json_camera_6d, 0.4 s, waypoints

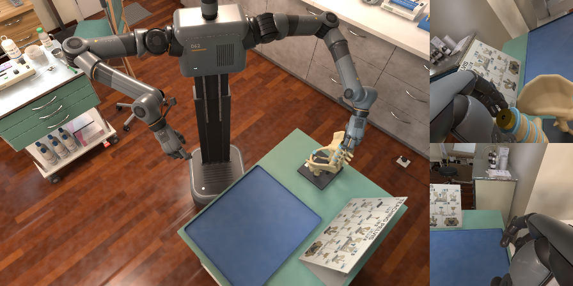R -105 25 1100, 46 35 82, 26 82 -51, 28, tips 17 16 108, 27 77 109, 6 43 74, -13 40 67. L 578 -1 1308, 2 60 80, 24 -78 58, 35, tips 17 -21 123, 26 -72 125, 6 -73 125, -13 -41 66. Base. Camera 1389, -3 -57 -82
{"right": {"position": [-0.105, 0.025, 1.100], "rotation": [0.849, -0.447, -0.282, 0.264, 0.821, -0.505], "gripper": 0.028, "thumb": [0.017, 0.016, 0.108], "index": [0.027, 0.077, 0.109], "middle": [0.006, 0.043, 0.074], "ring": [-0.013, 0.040, 0.067]}, "left": {"position": [0.578, -0.001, 1.308], "rotation": [-0.970, -0.182, 0.163, 0.244, -0.780, 0.577], "gripper": 0.035, "thumb": [0.017, -0.021, 0.123], "index": [0.026, -0.072, 0.125], "middle": [0.006, -0.073, 0.125], "ring": [-0.013, -0.041, 0.066]}, "base": [0.000, 0.000, 0.000]}

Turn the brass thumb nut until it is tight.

{"right": {"position": [-0.106, 0.026, 1.099], "rotation": [0.846, -0.457, -0.274, 0.280, 0.818, -0.502], "gripper": 0.028, "thumb": [0.017, 0.016, 0.107], "index": [0.027, 0.077, 0.109], "middle": [0.006, 0.043, 0.074], "ring": [-0.013, 0.040, 0.067]}, "left": {"position": [0.568, -0.002, 1.311], "rotation": [-0.987, 0.146, -0.061, -0.154, -0.799, 0.581], "gripper": 0.036, "thumb": [0.017, -0.021, 0.124], "index": [0.026, -0.072, 0.125], "middle": [0.006, -0.073, 0.124], "ring": [-0.013, -0.041, 0.067]}, "base": [0.000, 0.000, 0.000]}
